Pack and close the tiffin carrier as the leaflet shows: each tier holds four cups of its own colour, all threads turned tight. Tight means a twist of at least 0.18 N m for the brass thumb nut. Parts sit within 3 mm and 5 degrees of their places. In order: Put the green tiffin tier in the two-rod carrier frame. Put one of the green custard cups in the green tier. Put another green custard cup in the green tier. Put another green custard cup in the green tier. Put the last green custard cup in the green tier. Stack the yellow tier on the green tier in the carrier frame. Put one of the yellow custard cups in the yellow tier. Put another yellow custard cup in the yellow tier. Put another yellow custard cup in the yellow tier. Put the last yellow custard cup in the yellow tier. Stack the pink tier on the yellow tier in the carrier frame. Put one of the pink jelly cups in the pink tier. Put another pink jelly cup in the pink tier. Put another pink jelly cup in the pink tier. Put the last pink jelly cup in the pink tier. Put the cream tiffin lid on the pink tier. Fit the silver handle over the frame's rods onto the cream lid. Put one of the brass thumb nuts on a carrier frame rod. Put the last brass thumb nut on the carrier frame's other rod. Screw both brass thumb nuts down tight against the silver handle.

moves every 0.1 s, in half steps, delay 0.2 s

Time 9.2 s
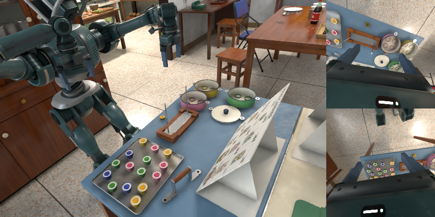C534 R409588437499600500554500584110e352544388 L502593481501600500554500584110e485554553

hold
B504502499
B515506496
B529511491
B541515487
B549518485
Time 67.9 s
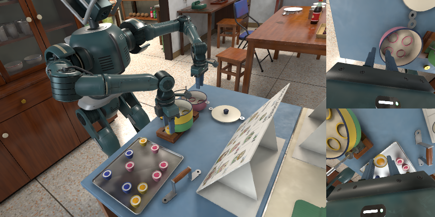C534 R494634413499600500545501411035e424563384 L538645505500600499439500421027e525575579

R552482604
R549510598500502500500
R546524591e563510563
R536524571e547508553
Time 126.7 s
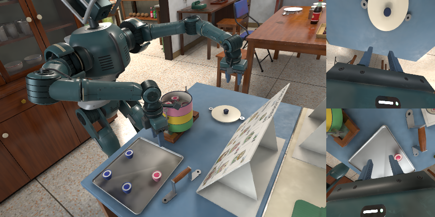C534 R481639392500600501545501411047e410562378 L575627476517597520421501561044e534568533

R489538450
R495520471
R498508486
R499502494
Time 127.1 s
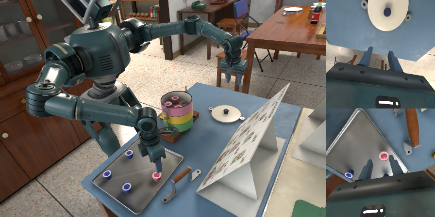C534 R478651376499600501546501411047e407569376 L575627476517597520421501561044e534568533

hold
hold
hold
hold
R501504502
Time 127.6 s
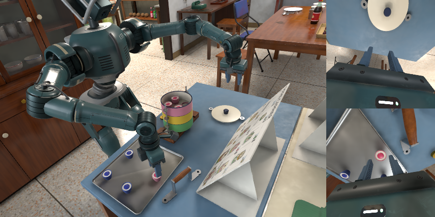C534 R477652374499600501546501411047e407570376 L575627476517597520421501561044e534568533

R503508501
R502518499500498500500
R500528500
R501532502
R501530502
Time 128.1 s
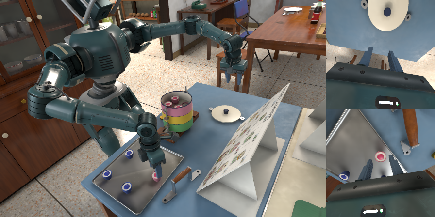C534 R478654374500600500546501411047e408571376 L575627476517597520421501561044e534568533

R500522500
R499512498499500498484
R500506500
hold
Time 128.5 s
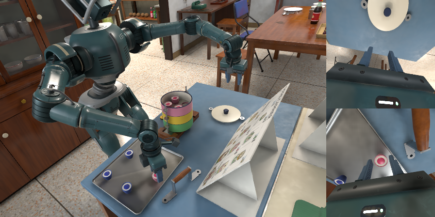C534 R477660374499600501546501411047e409574377 L575627476517597520421501561044e534568533

hold
hold
hold
hold
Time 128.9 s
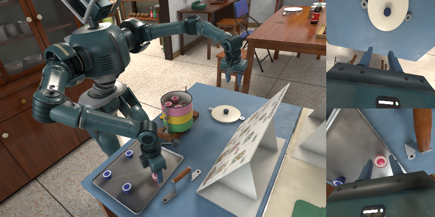C534 R478661374500600500547500411047e409574377 L575627476517597520421501561044e534568533

hold
hold
R500500500500500500495
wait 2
R500492500
R500480500
R501462502e497478499
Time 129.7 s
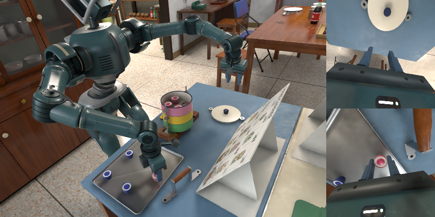C534 R477661374500600500547500411035e409574377 L575627476517597520421501561044e534568533

R503444507e496466500
R509428523
R517418541
R530412563501502502500
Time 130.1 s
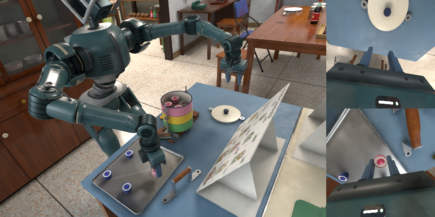C534 R478653375500600500547500411035e408570376 L575627476516597520421501561044e534568533

R539410581
R545414594
R547420599e550454530
R547436604502502499500e557458535
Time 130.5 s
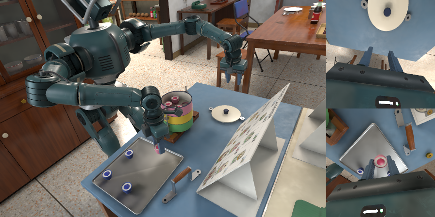C534 R484634387500600500546500411035e411561378 L575627476516597520421501561044e534568533

R548454606
R549474603
R551486602500502500500
R549494603
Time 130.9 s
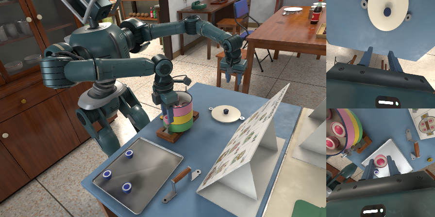C534 R494620410500600500545500411035e423552386 L575627476517597520421501561044e534568533

R548498601
R547500597
R540502589502502499500
R532502571e539498550
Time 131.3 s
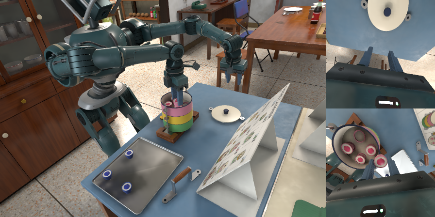C534 R504618433500600500544500410035e439551398 L575627476517597520421501561044e534568533

R523500549
R515498526
R506500513
R503500505
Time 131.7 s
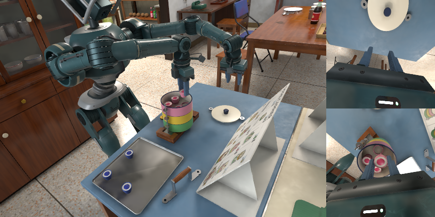C534 R512618449500600501543501410035e448551409 L575627476517597520421501561044e534568533

R501500502
hold
hold
hold
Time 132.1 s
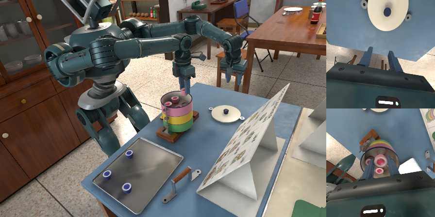C534 R512618451500600501543501410035e449551411 L575627476517597520421501561044e534568533

R499504498
R499508498
R499518498498502501500
R500530500
R500540500500500500500
R500546500
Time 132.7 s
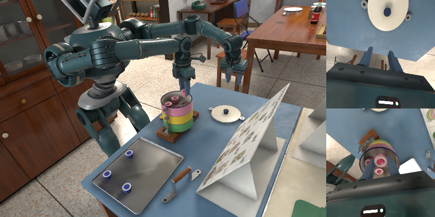C534 R512620450500600500543501410035e449552411 L575627476517597520421501561044e534568533

R500542500
R500534500
R500524500
R500512500
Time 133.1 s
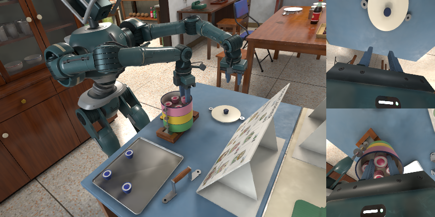C534 R512629451499600501543501410035e451557410 L575627476517597520421501561044e534568533

R500504500
R500500500500500500510
R500500500500500500507
hold
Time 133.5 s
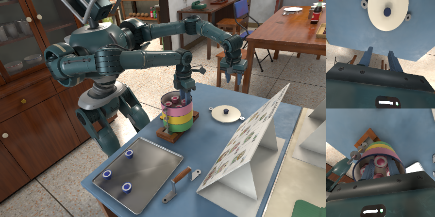C534 R512633451500600500543501410035e451559410 L575627476517597520421501561044e534568533

hold
hold
hold
R500492500 L496506495
R500482500 L490516489
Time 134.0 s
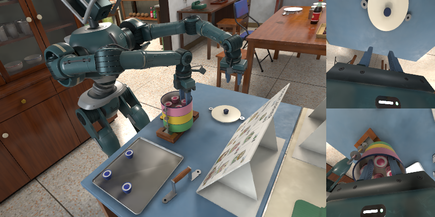C534 R512633451500600500543501410042e451559410 L575627476517597520421501561044e534568533

R500464500 L483532477
R499450498 L475548466
R499444489500494500500 L469562457
R494448474499484503500 L466570456
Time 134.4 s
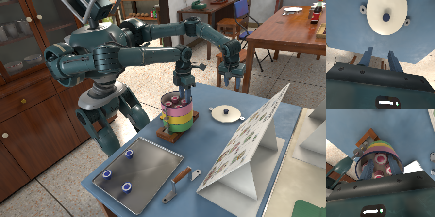C534 R512627451500600500543500410042e450557410 L572632472516597520421501561044e534569531

R490462447498468505500 L471564463502502499500
R487478422496452506540 L478550473
R484490401494440505540 L488532484
R480498388492432506540 L494516492
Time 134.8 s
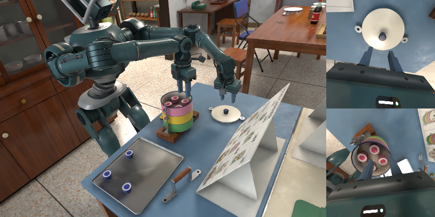C534 R511617442498600499558501419042e447552408 L565646463517596521421500562044e532576523

R478502380490426507540 L498506496498500501500
R481508376489424505540e458504458
R483520375488424503500e459508460
R483534375487424502500
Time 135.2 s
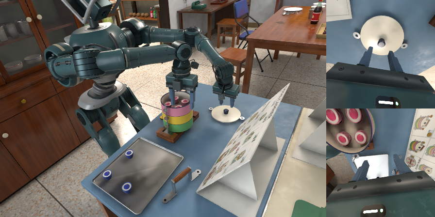C534 R507617417496600491591500459075e439554398 L564650462516596520421500562044e531579520

R483554375487424502500
R483566377488426499500
R484570383490428498500
R487566393489432496500
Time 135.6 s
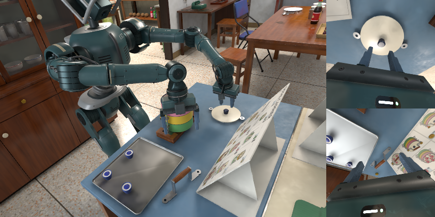C534 R504626389503598482599500516102e430558388 L564650462516597520421500562044e531579520

R490552414491446495500
R493536439494460496500
R496520464497476499500
R499510483497490499500
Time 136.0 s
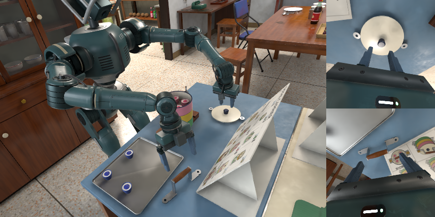C534 R501639368515597481582499558102e420567381 L564649461516597520421500562044e531579520

hold
R500502500500500500500
hold
hold
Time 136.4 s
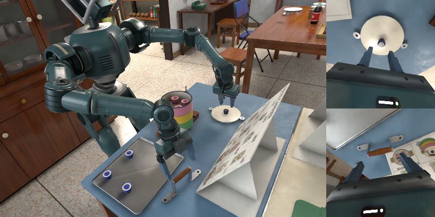C534 R501641364517597481577499564102e419569380 L564649462516597520421500562044e531579520

hold
L498504501
L498510501
L501524502500498500500
L501536502
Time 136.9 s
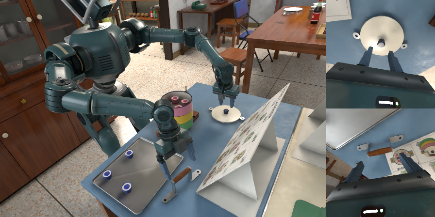C534 R501641364517597481577499564102e419569380 L564650462516597520421500562044e531579520

L500540500
L500538500
L500528500
L500514500500500500468
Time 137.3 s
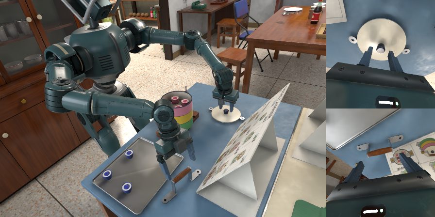C534 R501641364517597481577499564102e419569380 L564658462516597520421500561044e531583519

L500506500
hold
hold
hold
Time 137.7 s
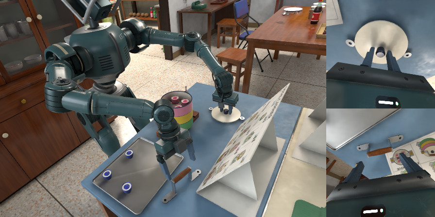C534 R501641364517597481577499564102e419569380 L564661462516597520421500561030e530585518

hold
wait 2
L500486500
L498468501500502500500
L492440497500506500500
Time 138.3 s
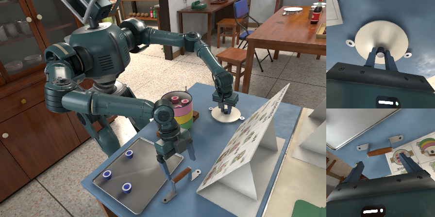C534 R501641364517597481577499564102e419569380 L564661462516597521421500561025e530585518

L483416493500514500500
L464396486500530500500
L449388482500542500500
L438384477501552502500
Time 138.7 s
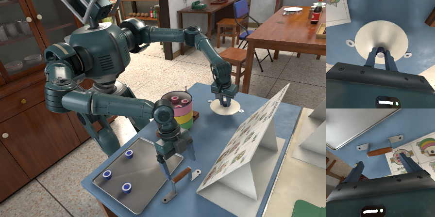C534 R501641364517597481577499564102e419569380 L561646461518597519426501568025e532578521

L430384474501558502500e496434511
L425396474501562502500
L425412474503562501500
L426438471500562500500
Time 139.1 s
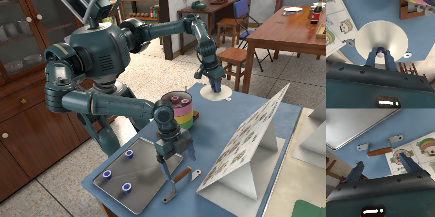C534 R501642364517597481577499564102e419570380 L547620455524596510460501591025e532565526

L424464470500562500500
L424484472500562500500
L424494472501562502500
L425498474501560502500
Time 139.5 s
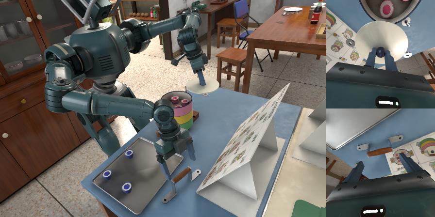C534 R501641364517597481577499564102e419570380 L530609449527596499506500600025e531557525

L428500475500556500500
L440500477500548500500
L456500486500536500500
L473500491498520501500
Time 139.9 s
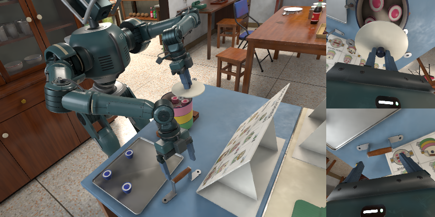C534 R501641364517597481577499564102e419570380 L514609444524596488549499587025e530557522

L488500494500510500500
hold
hold
L500498500
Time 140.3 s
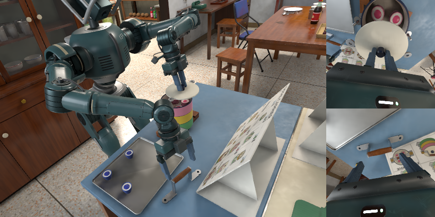C534 R501641364517597481577499564102e419570380 L509609442522596484561499579025e529557520

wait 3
L497500504
L494500505
L487498511498500501500
L481498516
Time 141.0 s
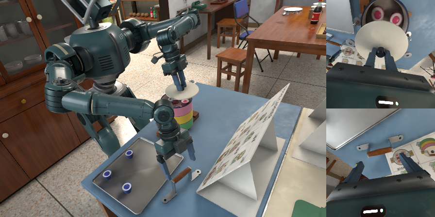C534 R501641364517597481577499564102e419570380 L509609442522596485561499579025e529557519

L478500519
L476500518
L482504513
L488510508501500502500
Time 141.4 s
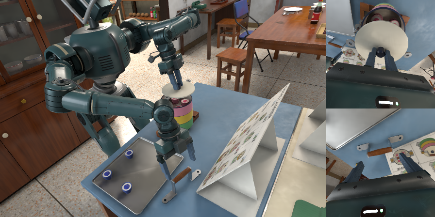C534 R501641364517597481577499564102e419570380 L505609446521596484561500579025e530557521

L495520504e501500502
L498526501e502506499
L500522500e502508499
R500500500 L500516500e502508499
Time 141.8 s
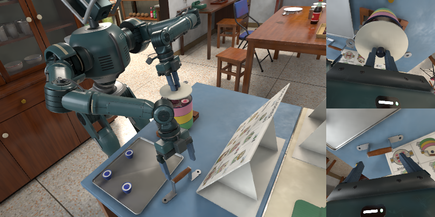C534 R501641364517597481577499564102e419569380 L503612447521597484561500580025e530557521

hold
hold
hold
L500502500
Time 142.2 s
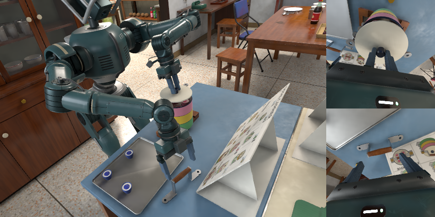C534 R501641364517597481577499564102e419569380 L503615447521597484561500579025e530559521

L500506500
L498510501
L500510500
L500508500
L500508500
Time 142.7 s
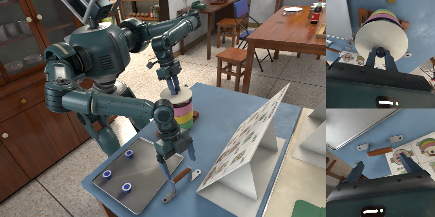C534 R501641364517597481577499564102e419569380 L502616447521597484561500579025e530559521

L500510500
L500512500
L500510500
L500510500
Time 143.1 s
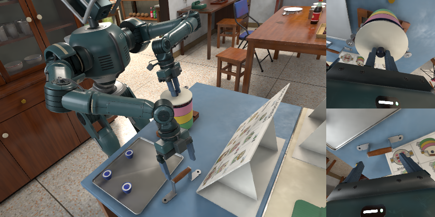C534 R501641364517597481577499564102e419569380 L503619447521597484561500579025e530561521

L500510500
L500510500
L498506501
hold
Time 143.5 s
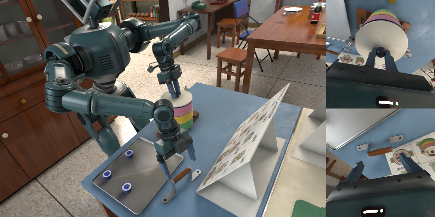C534 R501641364517597481577499564102e419569380 L503621447521597484561500579025e531562521

L500500500
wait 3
R500502500 L500500500500500500513
R500508500500498500500
R500518500
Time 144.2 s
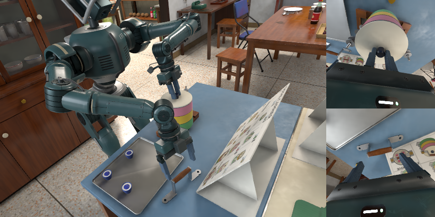C534 R501641364517597481577499564102e419569380 L503622447521597484561500579025e531562521

R500526500
R500532500
R500538500
R500536500
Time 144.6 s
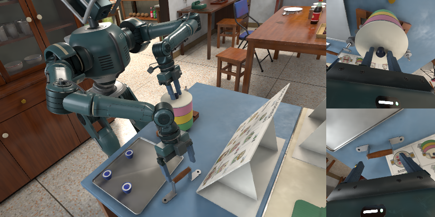C534 R501645365517597481576499565102e419571380 L503622447521597484561500579038e531562521

R500530500501500502500
R500520500
R500510500500500500464
R500504500
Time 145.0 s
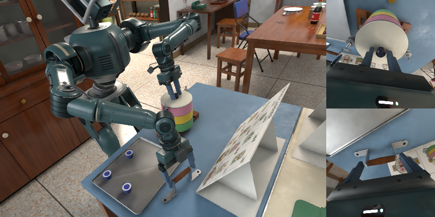C534 R501653364516597481576500565102e421575381 L503622447521597484561500579038e531562521

hold
hold
hold
hold
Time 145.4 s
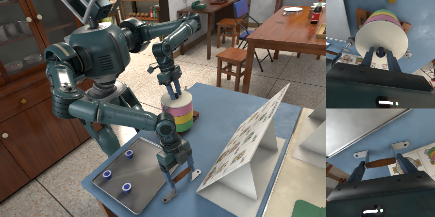C534 R501654364516597481576500565084e421576381 L503622447521597484561500579038e531562521

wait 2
R500486500 L500486500
R500468500 L500472500
R500440500 L501460502
R499416503e488452497 L503458507500498500500
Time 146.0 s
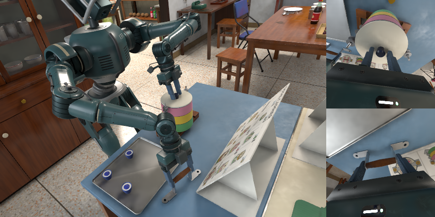C534 R501653364516597481576500565083e421575381 L503621447521597484561500579038e531562521

R500396513 L512468521501496502500
R501386526500498500500 L523480538502492504500
R502382550500496500500 L533492560503488507500
R502386574500494500500 L542498579506484508503
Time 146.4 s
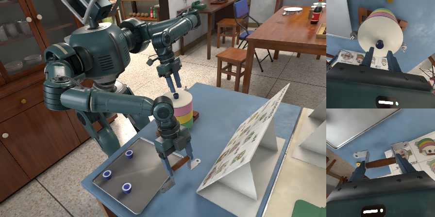C534 R501636366516597481576500565083e418566380 L504613449521597485560500580038e531558524

R505398598500492500500 L550504591506482508500
R505416613501492502500 L555510596507482510500e503512603
R506444619501492502500 L556520599507480510500e495516611
R506470624500490500500e528466526 L555526600505480511500e487524608
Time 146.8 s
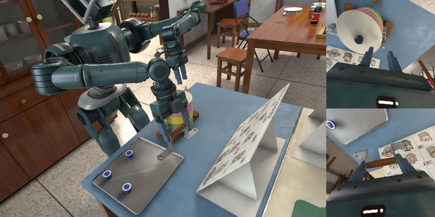C534 R501611381518597482573500568083e416554382 L513612465516598490550501587041e533560541

R506488624500490500500e533472528 L554536598506480513500e480530603
R507494621502492499500e539478530 L556542598505480511500
R505500622503492501500 L553544592505482511500
R505500622501490502500 L547538584504484509500
